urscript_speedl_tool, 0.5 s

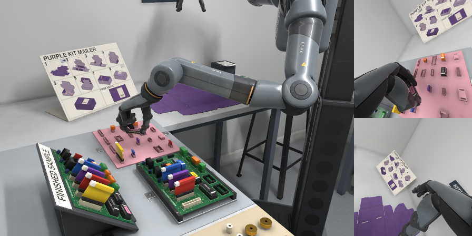R 64 103 1461, 0 100 0, -96 0 28, 96, tips 17 -13 122, 29 106 123, 6 107 125, -18 107 121. L -127 412 847, -4 100 3, 94 4 -34, 28, tips 18 -24 123, 25 -65 124, 6 -71 125, -13 -41 58. Base. Camera 1342, 0 41 91, 100 0 0

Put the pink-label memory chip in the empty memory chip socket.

speedl(in_tool([0.000, 0.000, 0.000, 0.00, 0.00, 0.00]), a=5) # right
rq_move(0) # right
set_thumb([0.000, 0.000, 0.000]) # right
set_index([0.000, 0.000, 0.000]) # right
set_middle([0.000, 0.000, 0.000]) # right
set_ring([0.000, 0.000, 0.000]) # right
speedl(in_tool([-0.093, 0.170, -0.028, 0.02, -0.08, -1.41]), a=5) # left
rq_move(220) # left
set_thumb([0.000, 0.000, 0.000]) # left
set_index([0.000, 0.000, 0.000]) # left
set_middle([0.000, 0.000, 0.000]) # left
set_ring([0.000, 0.000, 0.000]) # left
set_base([0.000, 0.000, 0.000])
